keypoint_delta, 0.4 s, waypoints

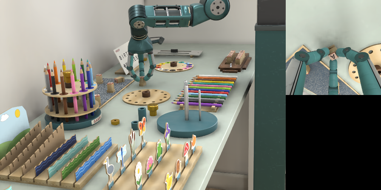R -32 479 1684, 0 100 1, 2 1 -100, 19, tips 0 -19 153, 14 8 153, -16 9 153. Base. Camera 515, -2 31 95, 100 6 0

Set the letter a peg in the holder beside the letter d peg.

R500501501500501482499500518t500511496i490494494m513492493 B501500500
